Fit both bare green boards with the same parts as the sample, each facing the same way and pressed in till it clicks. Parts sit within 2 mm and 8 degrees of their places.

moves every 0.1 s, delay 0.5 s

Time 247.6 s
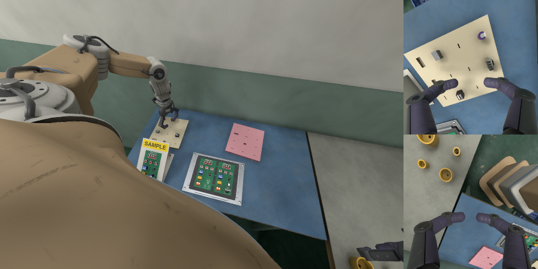C555 R606615243500600500401500486018t500482630i500517631e627522200 L454652378501600499542501591043t500531629i500470631e425551345 E540555

hold
hold
hold
hold
L501498497
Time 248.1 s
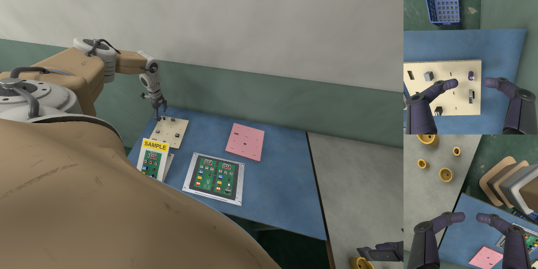C555 R606615243500600500401500486018t500482630i500517631e627522200 L444653388500600500521500598043t500531630i500470631e428553345 E540555

hold
hold
hold
Lt500488501i500512500
Lt500494499i500507498
Lt500496500i500504500
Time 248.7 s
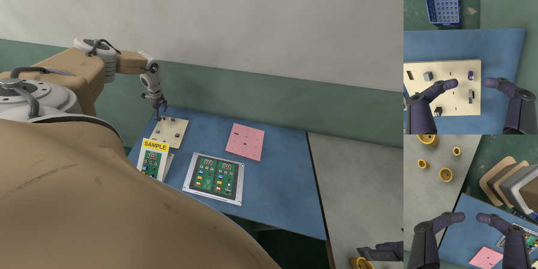C555 R606615243500600500401500486018t500482630i500517631e627522200 L445653388500600500521500598043t500531629i500470631e428553345 E540555

Lt500499500i500505500
Li500504501
Lt500498500
Lt500496500i500502500
Lt500498499i500505498
Lt500492496i500514493
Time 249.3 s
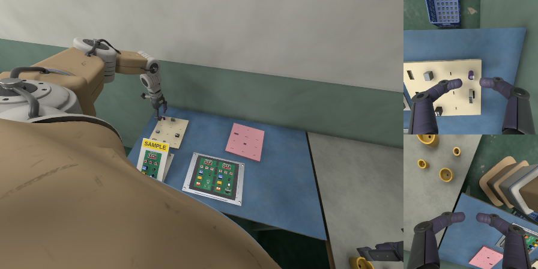C555 R606615243500600500401500486018t500482630i500517631e627522200 L445653388500600500521500598030t500524629i500477630e428553345 E540555

Lt500499499i500503499
Lt500494498i500507497
Lt500502503i500492504
hold
Lt500503502
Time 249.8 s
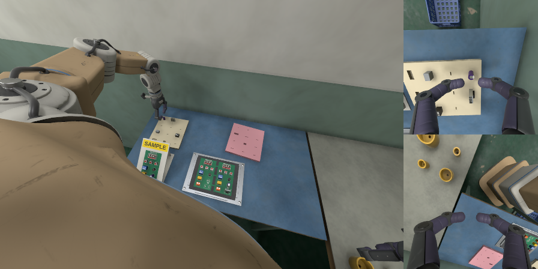C555 R606615243500600500401500486018t500482630i500517631e627522200 L445653388500600500521500598020t500520629i500483630e428553345 E540555

hold
L501501498
L502506498500499500500
L501510499
L500510499
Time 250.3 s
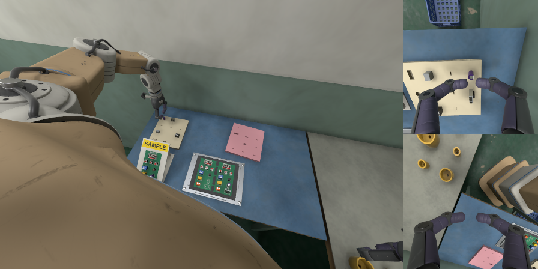C555 R606615243500600500401500486018t500482630i500517631e627522200 L445653388500600500521500598017t500518630i500484630e428553345 E540555

L501508498
L500505498
hold
L500499498
hold
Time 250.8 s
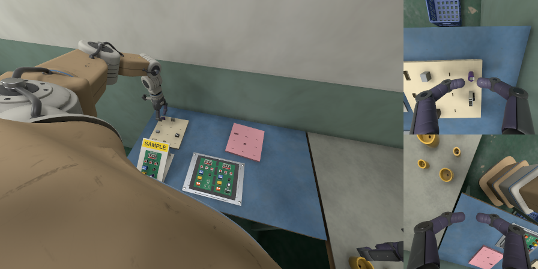C555 R606615243500600500401500486018t500482630i500517631e627522200 L445657388500600500520500598019t500518630i500482630e431555345 E540555

hold
Lt500494500i500505500
hold
Li500505500
Lt500497500i500505500
Lt500499498i500505497
